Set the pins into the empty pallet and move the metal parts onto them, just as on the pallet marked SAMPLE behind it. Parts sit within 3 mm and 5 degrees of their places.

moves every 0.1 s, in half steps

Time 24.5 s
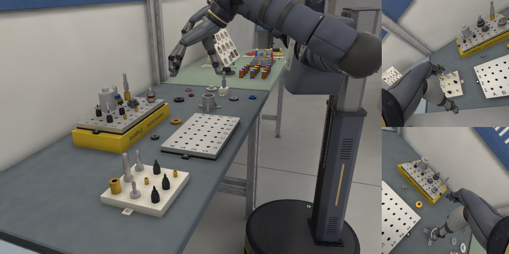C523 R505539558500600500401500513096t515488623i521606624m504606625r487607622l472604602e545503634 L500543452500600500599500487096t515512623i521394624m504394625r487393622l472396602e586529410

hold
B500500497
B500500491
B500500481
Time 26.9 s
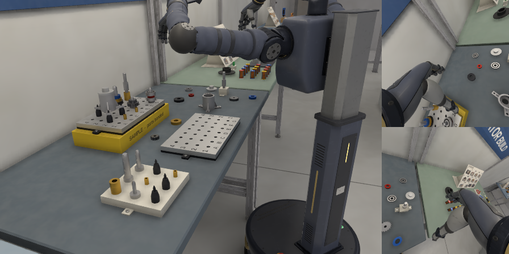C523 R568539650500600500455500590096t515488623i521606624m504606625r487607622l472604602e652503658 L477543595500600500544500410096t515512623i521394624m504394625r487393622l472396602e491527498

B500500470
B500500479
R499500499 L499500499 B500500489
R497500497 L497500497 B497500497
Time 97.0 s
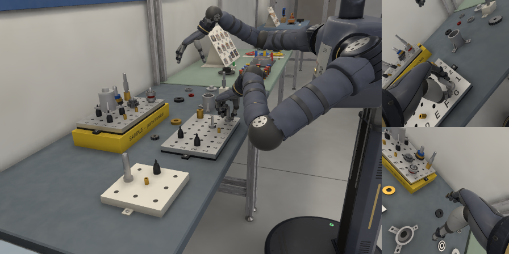C523 R495566600500600500401500512096t515488623i521606624m504606625r487607622l472604602e583552634 L530609534497599510574509433023t515473625i524434625m506434625r490459564l478460558e545583434

L500488500r500500502
L500468500
L499444499t500503500i500497500m500497500l500501501
L496424493500498500500
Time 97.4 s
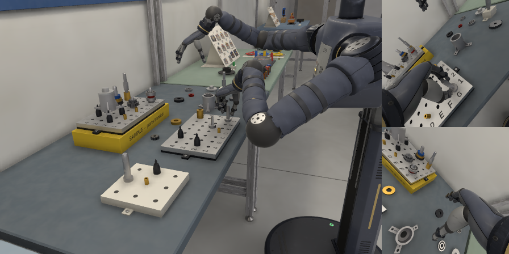C523 R495566600500600500401500512096t515488623i521606624m504606625r487607622l472604602e583552634 L530602534497599510574509433024t515473625i524434625m506433625r490459566l479460559e543580435

L479428473500496500500e482454489
L456454445499494499500
L440478425499490499500
L435490419497490500500
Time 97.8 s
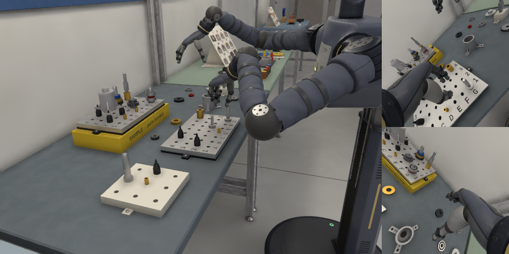C523 R495566600500600500401500512096t515488623i521606624m504606625r487607622l472604602e583552634 L522591523497600509577508437029t515475625i524431625m506431625r490459566l478461560e542572427

L435494419497490500500
L433496420499490499500
L434496422499490499500
L436496420496490498500
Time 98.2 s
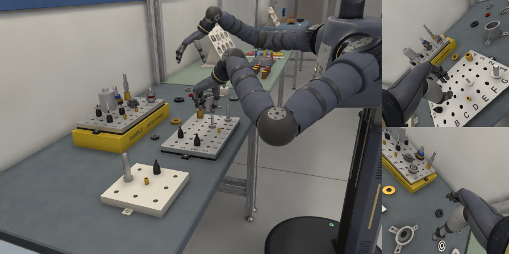C523 R495566600500600500401500512096t515488623i521606624m504606625r487607622l472604602e583552634 L507590505497600508582507443029t515475625i524431625m506431625r490459566l478461560e547569413

L435496419496490498500
L433496420497490500500e519478461
L434496422497490500500
L436496420497490500500
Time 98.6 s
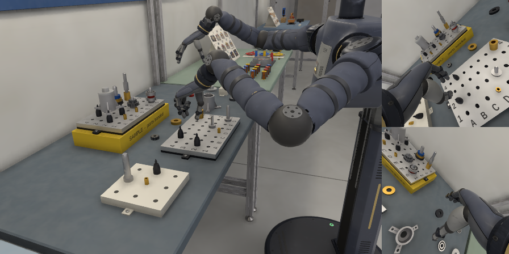C523 R495566600500600500401500512096t515488623i521606624m504606625r487607622l472604602e583552634 L492589487498600505586504449029t515475625i524431625m506431625r490459566l478461560e551565405

L436496420500490500500
L433494420500490500500
L435496419497490500500
L436496420497490500500
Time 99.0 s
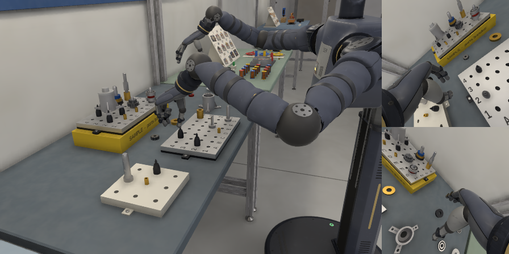C523 R495565600500600500401500512096t515488623i521606624m504606625r487607622l472604602e583552634 L478588469498600504589503455029t515475625i524431625m506431625r490459566l478461560e554563401

L434496422497490500500
L434496422497490500500
L434494422497490500500
L436496420497490500500
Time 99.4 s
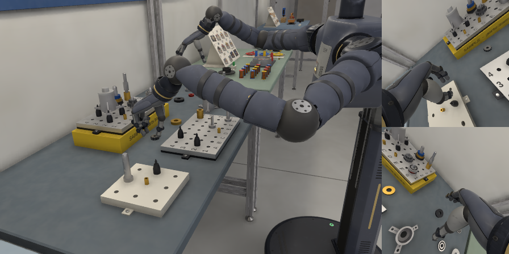C523 R495566600500600500401500512096t515488623i521606624m504606625r487607622l472604602e583552634 L463587451499600502593501462029t515475625i524431625m506431625r490459566l478461560e552560402

L437498422497490500500
L438504426497490500500e478478520
L449510441497492500500e481482520
L468516462499494501500
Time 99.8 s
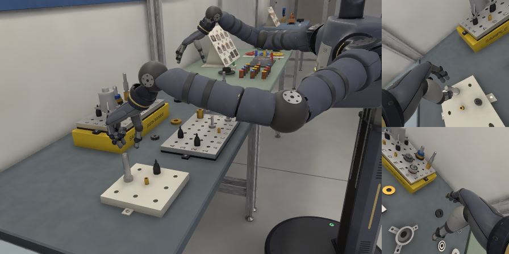C523 R495566600500600500401500512096t515488623i521606624m504606625r487607622l472604602e583552634 L450588435500600501595500469029t515475625i524431625m506431625r490459566l478461560e548556406

L485516481
L496506493499498501500
L500500500
hold
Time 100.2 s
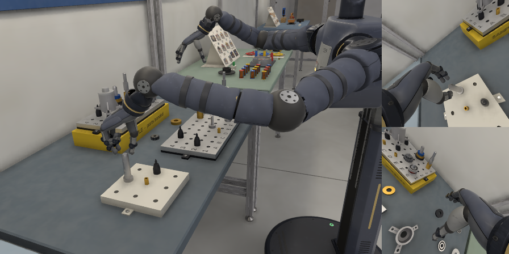C523 R495565600500600500401500512096t515488623i521606624m504606625r487607622l472604602e583552634 L448590433500600500595500470029t515475625i524431625m506431625r490459566l478461560e547557407

hold
hold
L500514500
L500528500
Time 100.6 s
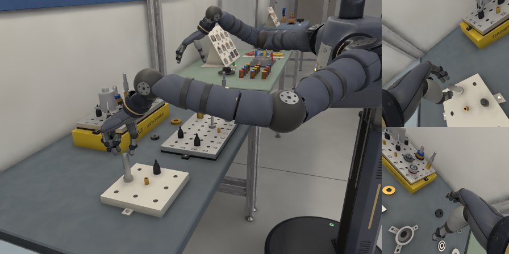C523 R495565600500600500401500512096t515488623i521606624m504606625r487607622l472604602e583552634 L448591433500600500596500470029t515475625i524431625m506431625r490459566l478461560e547557407

L500544500
L500554500
L501554501
L500548500t500496500i500503500m500504500
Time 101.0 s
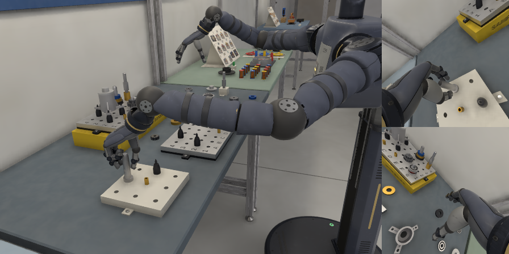C523 R495566600500600500401500512096t515488623i521606624m504606625r487607622l472604602e583552634 L448603433500600500595500470029t515475625i524431625m506431625r490459566l478461560e548562408

L500536500t500493499i499502500m500502500l500500499
L500522500t500497500i500503500m500503500
Ll501500500
Lt500501500i500501500
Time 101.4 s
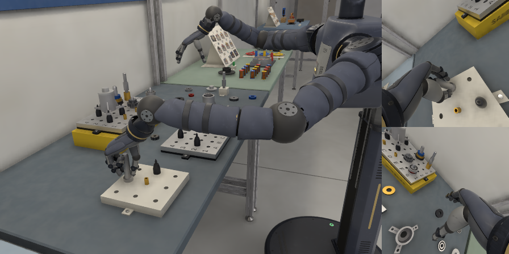C523 R495566600500600500401500512096t515488623i521606624m504606625r487607622l472604602e583552634 L448607433500600500595500470022t515472625i524435625m506435625r490459566l479461559e548564408

Lt500496500i500504500m500504500
Lt500495500i500505500m500505500r500501500
Lt500495500i500505500m500505500
Lt500501500i500505500m500505500
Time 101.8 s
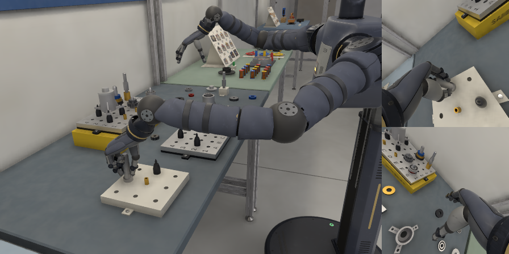C523 R495565600500600500401500512096t515488623i521606624m504606625r487607622l472604602e583552634 L448607433500600500595500470015t515469625i524439626m506439625r490460566l479461560e549564408

Li500506500m500505500
Li500501500m500505500
Lt501492498i499502499m500501499
Lt501483496i499504498m500502498r500499498l500500498
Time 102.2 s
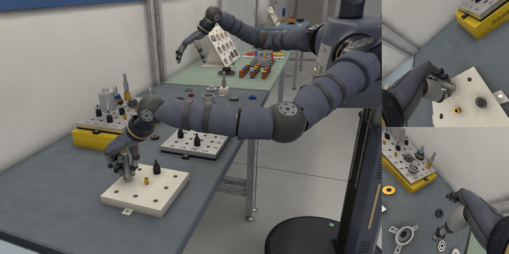C523 R495566600500600500401500512096t515488623i521606624m504606625r487607622l472604602e583552634 L448607433500600500595500470013t515470625i524441626m506442626r490460566l479461560e548564408

Lt502482495i499506498m500504497r500500497l500500497
Lt501485495r500500497
Lt501486496i498508497m499506497r500500497l501500497
Lr500500497
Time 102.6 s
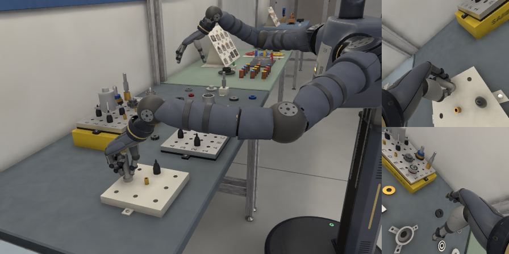C523 R495566600500600500401500512096t515488623i521606624m504606625r487607622l472604602e583552634 L448607433500600500596500470011t515467624i524441626m506442625r490460562l479461556e549564408

Lr500500497l501499498
L500498500r500500497l500500498
L500488500
L500474503r500499497l500500498
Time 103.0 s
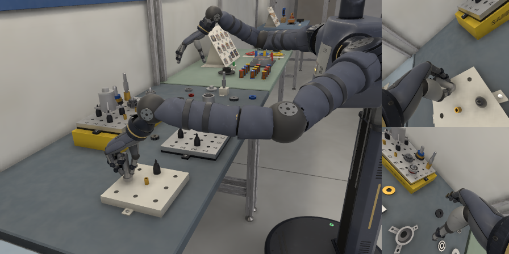C523 R495566600500600500401500512096t515488623i521606624m504606625r487607622l472604602e583552634 L448606433500600500595500470011t515467624i524441626m506443625r490460559l479461553e548564408

L502464511t501486495l500499498
L506460524t502484495i498510497m500506498
L512468554t502482494m500507497r499499499l500499499
L514480584t502481494i498511496l500499499
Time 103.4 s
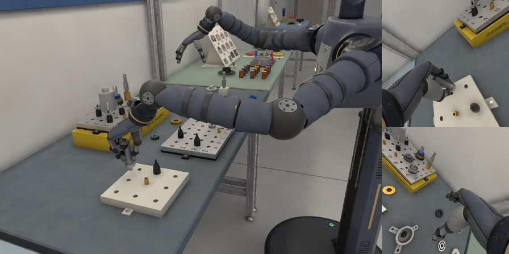C523 R495565600500600500401500512096t515488623i521606624m504606625r487607622l472604602e583552634 L450599442500600500595500470010t515467624i524441626m506443625r490459557l478459552e548562408

L518490600r500498499
L522494602t502482494l500499499e488502522
L526496600e486502523
L529496598e485504528
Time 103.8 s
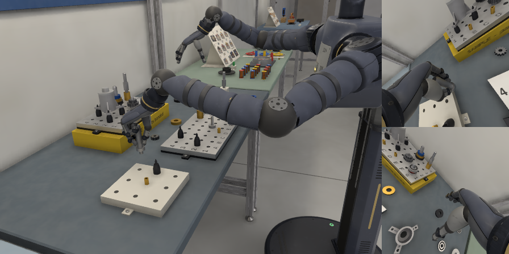C523 R495566600500600500401500512096t515488623i521606624m504606625r487607622l472604602e583552634 L455598464500600500596500470010t515467624i524441626m506443625r490457556l478458551e545563413

L533498599e486510532
L536496599e484506533
L541498595
L545496591
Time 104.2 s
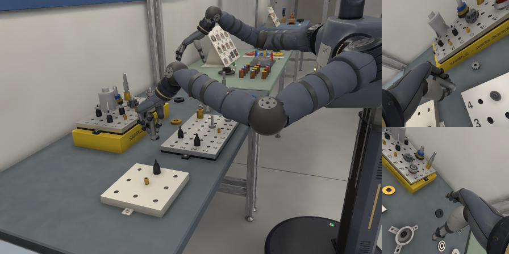C523 R495566600500600500401500512096t515488623i521606624m504606625r487607622l472604602e583552634 L462598483500600500596500470010t515467624i524441626m506443625r490457556l478458550e542565420

L552496590
L555496588
L558498585
L563498584
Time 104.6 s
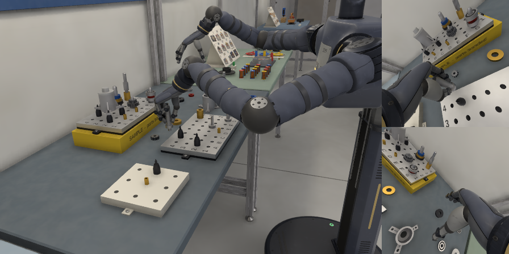C523 R495566600500600500401500512096t515488623i521606624m504606625r487607622l472604602e583552634 L475597505500600500596500470010t515467624i524441626m506443625r490457556l478458550e539568428

L565496581e489504542
L566498578e489502545
L564500574e492506545
L562508568e495510545
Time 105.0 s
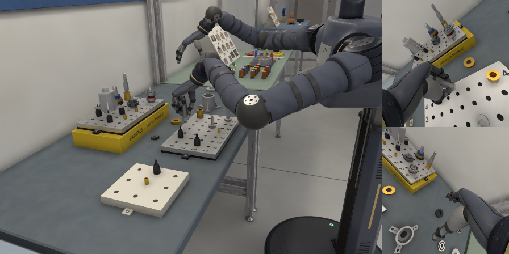C523 R495566600500600500401500512096t515488623i521606624m504606625r487607622l472604602e583552634 L490598522499600500596501470010t515467624i524441626m506443625r490457556l478458550e537569438

L546514548
L527516527
L511510512
hold
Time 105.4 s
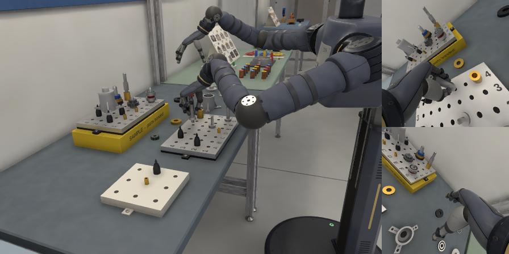C523 R495566600500600500401500512096t515488623i521606624m504606625r487607622l472604602e583552634 L495601528500600500596500470010t515467624i524441626m506443625r490457556l478458550e537571443

hold
Li497512496
L501498499
L503502497501500501500
L504506496503500503500
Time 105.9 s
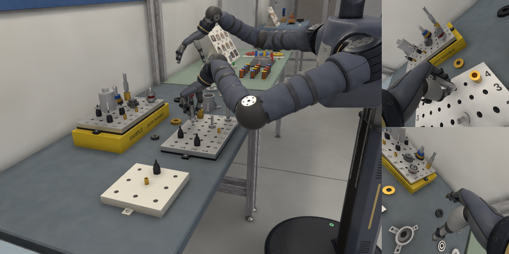C523 R495566600500600500401500512096t515488623i521606624m504606625r487607622l472604602e583552634 L495601528500600500595500470010t515467624i524440626m506443625r490457556l478458550e537572443

L504508496501500504500
L503508497501500504500
L501510499
L500510500
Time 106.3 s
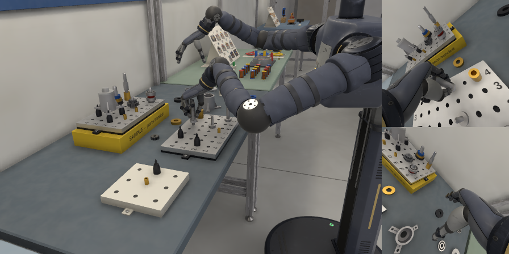C523 R495566600500600500401500512096t515488623i521606624m504606625r487607622l472604602e583552634 L495603527497600502595503470010t515467624i524440626m506443625r490457556l478458550e538573441

hold
hold
hold
L501504499
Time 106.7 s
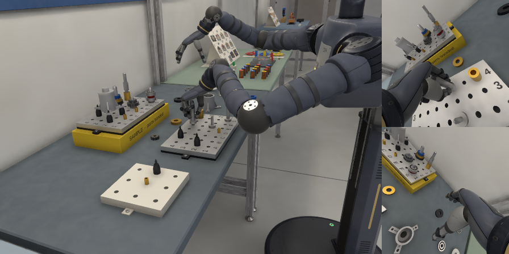C523 R495566600500600500401500512096t515488623i521606624m504606625r487607622l472604602e583552634 L495604527497600502595503470010t515467624i524440626m506443625r490457556l478458550e539574441

L501512499t501487496i498510497m500505498
L500512500t500495499i499503499m500502499
L500506500t500501500i500499500m500499500
Lt500502500i500498500m500498500
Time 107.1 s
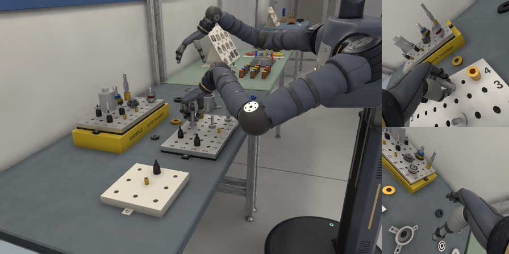C523 R495566600500600500401500512096t515488623i521606624m504606625r487607622l472604602e583552634 L495607527497600502595504470013t515468625i524439626m506442625r490457556l478458550e539575441

Lt500503500i500497500m500497500
Lt500504500i500496500m500496500
Lt500506500i500492499m500491500r500500503l500502503
Li500494499r500501504l500501503
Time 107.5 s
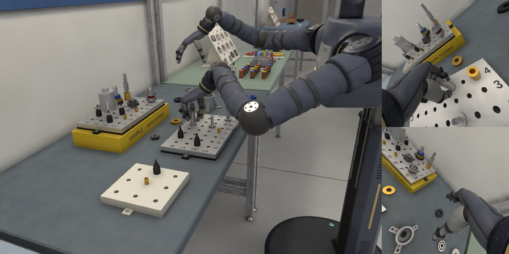C523 R495566600500600500401500512096t515488623i521606624m504606625r487607622l472604602e583552634 L495607527497600502595503470025t515474625i524433626m506434625r490457557l478459552e539575441

Li500497499r500502507l501502506
Lr499501504l501501503
L500486500m501500500r499499503
L500464500r500500502l500500502
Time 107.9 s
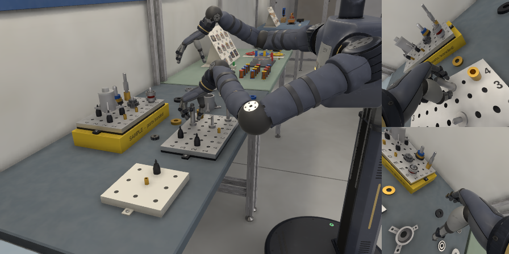C523 R495566600500600500401500512096t515488623i521606624m504606625r487607622l472604602e583552634 L495604527497600501595503470029t514475625i524431625m506431625r490458563l479461556e539575441

L500434500t501500500r500500502
L500410497t501497500m500502500r500502503l500500503
L492424470500504500500t500497499m500501500r500501502e488458478
L478458431499510499500t500492498i499502500m500503499r500501500l501500500
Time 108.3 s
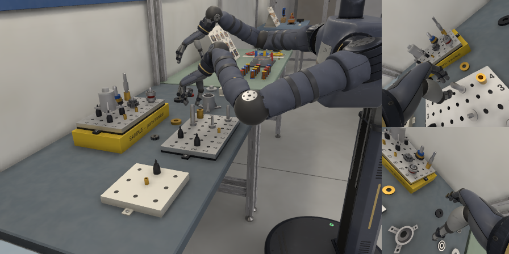C523 R495566601500600500401500512096t515488623i521606624m504606625r487607622l472604602e583552634 L494589523497600501595504468025t515472624i524431625m507433625r490460566l478461559e536567440

L466486404499512499500t500499500i500503500m500502500r500500501l501500501
L465504396501512499500t500496500i500501500m500502500r500500499l501500500
L465512396501512499500t500503501m500500501r500500501l500500501
L467512398499512499500t500498500i500501500m500501500
